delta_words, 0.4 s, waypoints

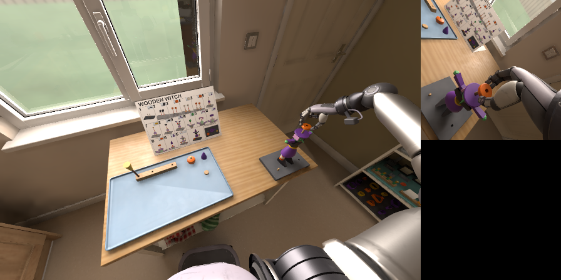R 395 390 421, -3 100 -1, -61 -1 79, 28, tips 13 20 104, 20 60 105, 5 61 105, -8 36 47. Base. Head -7 49. Camera 659, 0 75 66, 100 0 0

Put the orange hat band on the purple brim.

R left 2 down 17 near 3 tipaway 0 close 15t501508498i499494499m500497499r500500500 B500500500
